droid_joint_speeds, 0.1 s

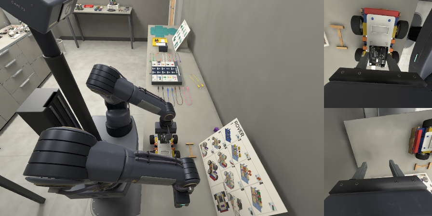R joints -19 8 -24 118 -20 55 8, 359 -272 191, 0 0 -100, 2 100 0, 66. L joints -83 57 -67 120 44 50 81, 333 39 122, 0 0 -100, -100 0 0, 52. Torso joints 523. Base. Camera 263 -437 853, 7 70 -71, 100 -5 4

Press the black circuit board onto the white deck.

[0.00, 0.00, 0.00, 0.00, 0.00, 0.00, 0.00, 0.40, 0.02, 0.00, 0.02, 0.01, 0.01, -0.03, -0.02, 0.62, 0.000, 0.000, 0.000, 0.00]
